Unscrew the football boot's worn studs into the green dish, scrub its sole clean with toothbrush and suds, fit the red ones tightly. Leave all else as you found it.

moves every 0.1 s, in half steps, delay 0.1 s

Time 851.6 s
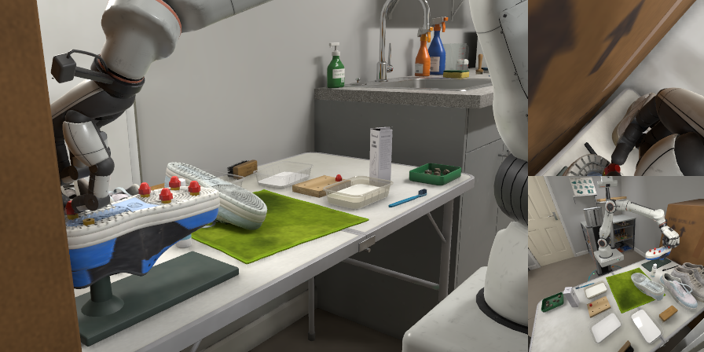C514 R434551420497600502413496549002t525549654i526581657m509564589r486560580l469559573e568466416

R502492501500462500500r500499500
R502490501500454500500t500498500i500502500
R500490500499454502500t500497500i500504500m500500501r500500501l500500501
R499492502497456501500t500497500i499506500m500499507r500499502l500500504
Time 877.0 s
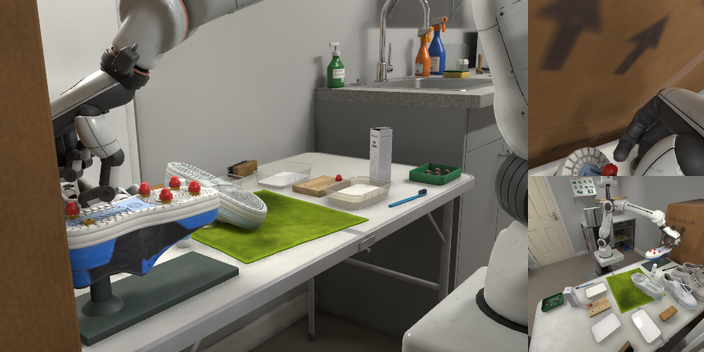C514 R434550420497600502400497497008t524545654i525588657m509561601r486558589l470555582e569465421

R500498500497454501500m500501503r500500503l500500502
R500496500497450501500r500499502
R498496499497446501500m500501502r500499502
R498498499497442501500
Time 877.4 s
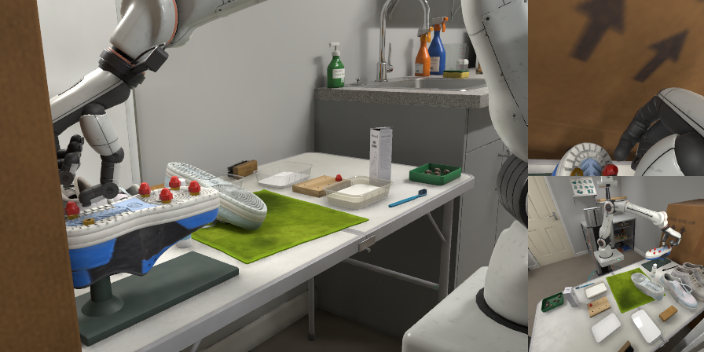C514 R433550420497600501408497462008t524545654i525588656m509561604r486558593l470555584e564468424

R500498500496434500500
R500496500497426498500m500500501
R500500500498422499500
R499504497497418498500
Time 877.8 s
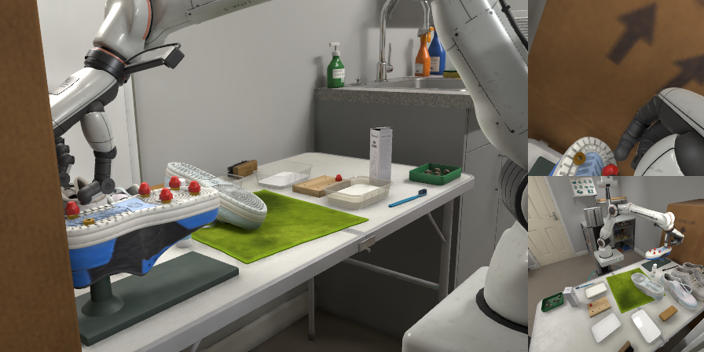C514 R433550420497600499432498426009t524545654i525588656m509562605r486557594l470555584e554473428

R501506498497422498500
R501508498498434496500
R504504498499458497500
R504502498499484497500
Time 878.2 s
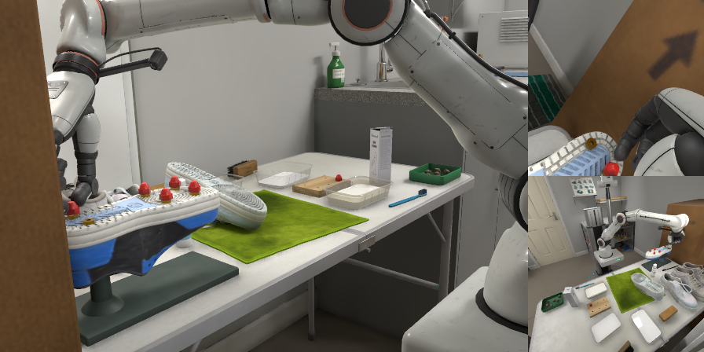C514 R432552419498600498486497401008t524545654i525588656m509562605r486557594l470555584e534491433

hold
hold
Rt500502500i500499500
Rt500505500i500495500
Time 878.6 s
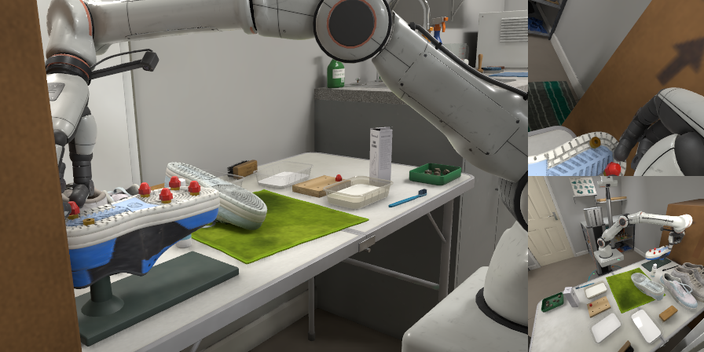C514 R433552419499600497490497401008t524545654i525588656m509562605r486557594l470555584e533492433

hold
Rt500503500i501495500
Rt500498500i501495500
Rt500499499i500499499
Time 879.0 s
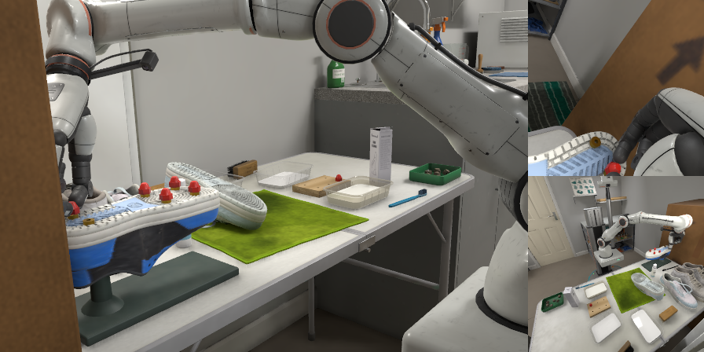C514 R433552419499600497489497401003t524549655i525584657m509562605r486557594l470555584e533492433

Rt500503498i500497498m500500498r500500498l501501498
R502498501500520500500t500503499m500500495r500500496l501501497
R503496502500546500500t500504499i500496499r500500496l501501496
R503496502500566500500m500500495r500500496l501501496
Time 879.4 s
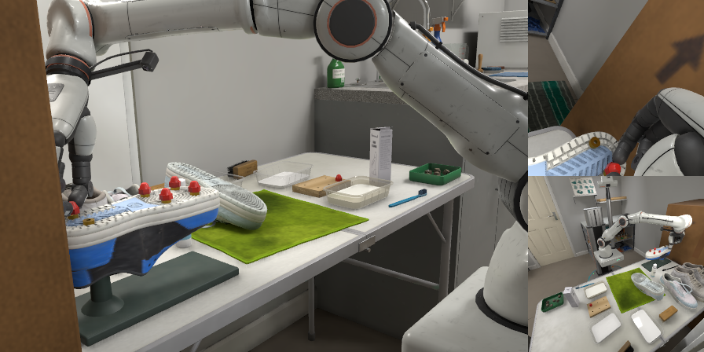C514 R433552419500600497484497401002t524548654i526582656m509562603r486557591l470556582e534490433

R503498502501576503500m500500496r500500496l500501497
R505498503501578503500m500500496r500501496l500501497
R505498503502578504500m500501497
R505498503502574504500m500501499
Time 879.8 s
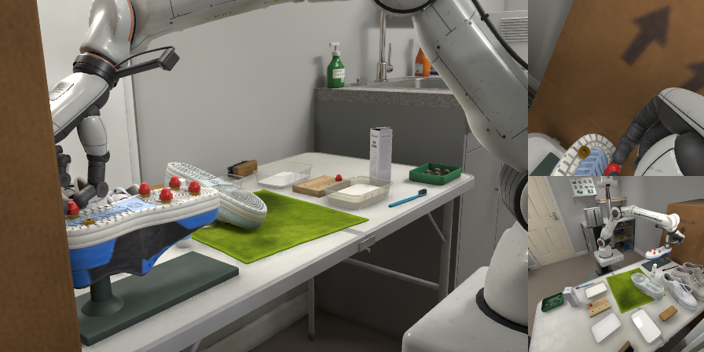C514 R433552419499600498436498424002t524549654i526582657m509562597r486558586l470557578e551475429

R506498501502568504500m500500501r499501500l500500501
R504500500502560504500t501503499r499500501
R504500500502554504500
R504498500502548501500
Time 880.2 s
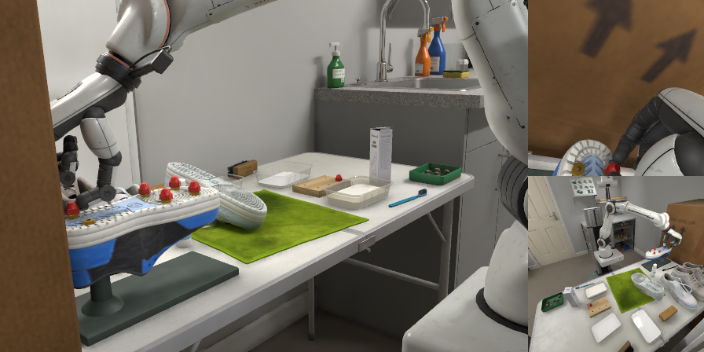C514 R433552420498600499406497465002t524549654i526582657m509562597r486558586l469557578e564468424

R504498500502544501500
R504500500503542502500
R504500500503542502500
R503500499503544499500
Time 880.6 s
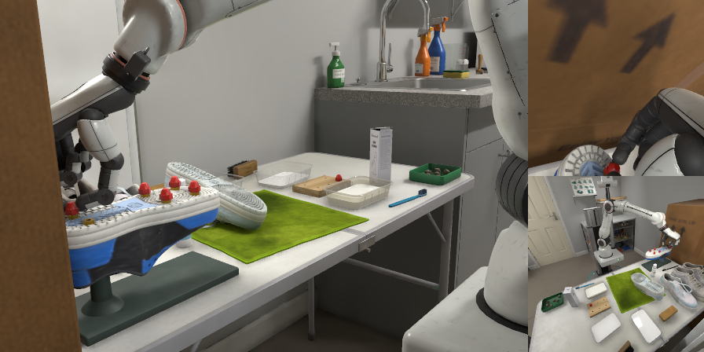C514 R433552420497600500400497499002t525549654i526582657m509562597r486558586l469557578e569465421

R503500499503544499500
R503500499503546499500
R503500499502550501500
R503500499502538501500
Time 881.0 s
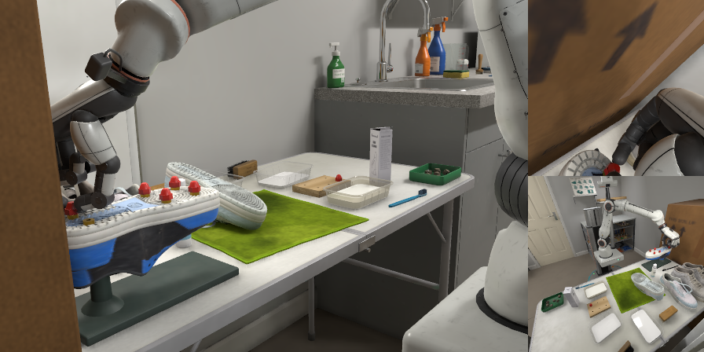C514 R434552420497600501407497537002t524549654i526582657m509562597r486558586l469557578e569465417

R503500499503516499500
hold
R502500501
Ri501496498
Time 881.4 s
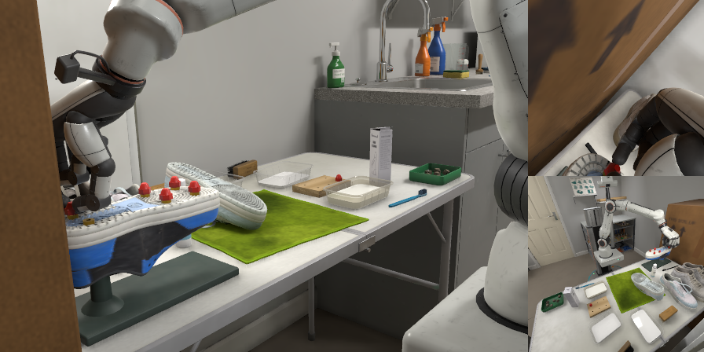C514 R434552420497600502412496548002t524549654i526582657m509562597r486558586l469557578e568466416

R502498501t500502499i500498499
Rt500499500i500501500
R502496501500488500500
R502492501500468500500t500498500i500502500
R502490501500454500500t500497500i499504500m500500501r500500501l500500501
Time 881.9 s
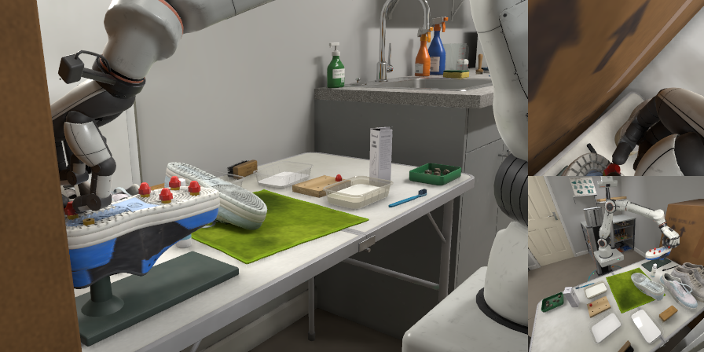C514 R434551420497600502408496538004t524548654i526583656m509562597r486558586l469557578e569465417

R500490500497452501500i499505500m500500503r500500503l500500502
R499492502497454501500r500498504l500500502
R499494502499456502500m500500503r500499504l501500502
R500496500499458502500m500500503r500500503l501500502
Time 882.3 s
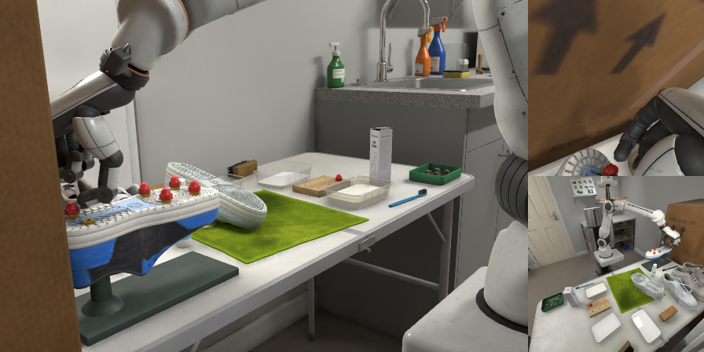C514 R433550420497600502400497503008t524545654i525588657m509562600r486556590l469557580e570465420

R502496501497458501500m499500503r500500503l500500502
R501498503497454501500m499500503r500500502l500500502
R500498500497452501500m500500503l501499502
R498496499497448501500l501499501
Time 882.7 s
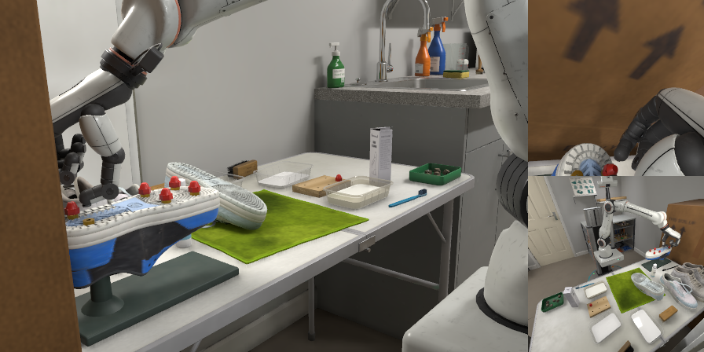C514 R433550420497600501403497475009t524545654i525588657m509562603r486557593l469557583e568466422

R500496500497444501500m500500502r500500501l501499501
R500498500497438501500
R501498498497432498500
R499500497497424498500l500499501
